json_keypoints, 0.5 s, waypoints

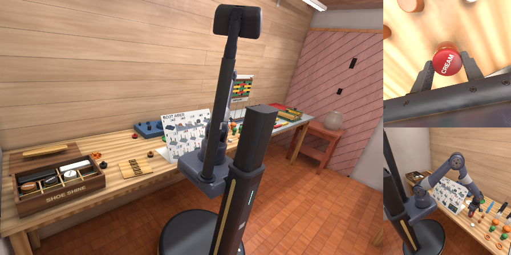R 362 -379 51, 0 0 -100, -97 25 0, 50. Base. Camera -564 744 688, 68 -61 -39, -62 -77 12
{"arm": {"points": [362.1, -379.1, 170.9, 395.6, -387.4, 50.7, 327.8, -370.2, 51.0]}, "base": [0.0, 0.0, 0.000]}

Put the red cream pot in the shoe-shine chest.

{"arm": {"points": [362.1, -379.1, 190.6, 392.2, -386.7, 70.4, 330.9, -371.0, 70.7]}, "base": [0.0, 0.2, 0.000]}
